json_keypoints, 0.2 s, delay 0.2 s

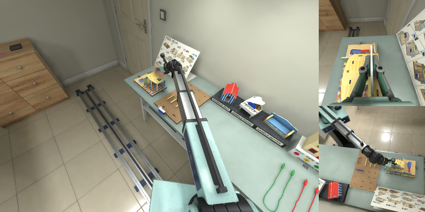R 963 312 150, 57 62 -53, 73 -68 0, 4. Base. Camera 31 180 789, 64 8 -77, 13 -99 0
{"arm": {"points": [893.9, 238.0, 214.0, 954.2, 320.4, 149.8, 971.4, 304.5, 149.8]}, "base": [0.0, 0.0, 0.000]}

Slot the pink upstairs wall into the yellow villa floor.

{"arm": {"points": [894.0, 238.1, 204.2, 955.4, 319.5, 140.0, 970.3, 305.7, 140.0]}, "base": [0.2, 0.1, 0.000]}
